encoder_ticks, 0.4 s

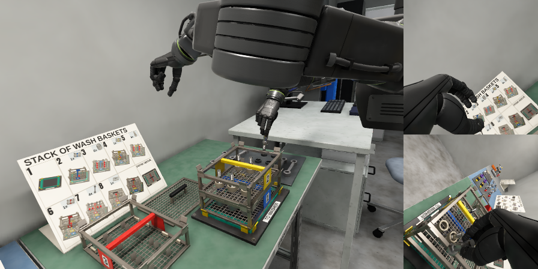R joints 69 47 -81 128 71 -55 -15, 395 -35 233, 22 0 -98, -3 100 0, 5, tips 13 30 104, 20 49 105, 5 47 105, -9 35 48, -18 35 43. L joints 111 71 -99 120 53 -60 60, 560 279 431, 37 0 -93, -93 0 -37, 26, tips 12 -20 105, 20 -59 105, 5 -58 105, -9 -34 56, -18 -33 50. Torso joints 859. Base. Camera 97 729 502, 58 -75 -31, -80 -59 -8
2833,2578,1122,3502,2854,1425,1875,5,13,30,104,20,49,105,5,47,105,-9,35,48,-18,35,43,3315,2854,925,3411,2656,1364,2727,26,12,-20,105,20,-59,105,5,-58,105,-9,-34,56,-18,-33,50,859,0,0,2048

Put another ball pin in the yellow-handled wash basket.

2842,2436,1098,3493,2743,1378,2050,0,14,38,102,19,43,104,5,44,104,-9,35,48,-18,35,43,3316,2854,926,3412,2658,1363,2727,26,13,-20,105,20,-60,105,5,-58,105,-9,-34,56,-17,-33,50,858,0,0,2048
